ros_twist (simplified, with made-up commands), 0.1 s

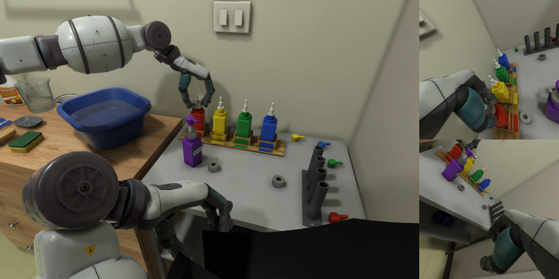R 377 -19 911, 0 -39 -92, 95 -29 12, 50, tips 22 23 154, 30 93 155, 6 93 154. L 831 240 941, -2 -2 -100, -65 76 0, 34, tips 21 -29 153, 30 -85 155, 6 -82 154. Base. Camera 163 -145 1306, 74 37 -57, 44 -90 -2

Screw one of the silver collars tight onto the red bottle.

right_twist: {linear: {x: 0.000, y: 0.000, z: 0.000}, angular: {x: 0.00, y: 0.00, z: 0.00}}
right_gripper: {position: 0.050}
right_thumb: {thumb_x: 0.000, thumb_y: 0.000, thumb_z: 0.000}
right_index: {index_x: 0.000, index_y: 0.000, index_z: 0.000}
right_middle: {middle_x: 0.000, middle_y: 0.000, middle_z: 0.000}
left_twist: {linear: {x: 0.000, y: -0.002, z: 0.009}, angular: {x: -0.03, y: -0.01, z: 1.18}}
left_gripper: {position: 0.034}
left_thumb: {thumb_x: 0.000, thumb_y: 0.000, thumb_z: 0.000}
left_index: {index_x: 0.000, index_y: 0.013, index_z: 0.000}
left_middle: {middle_x: 0.000, middle_y: 0.000, middle_z: 0.000}
cmd_vel: {linear: {x: 0.000, y: 0.000}, angular: {z: 0.00}}
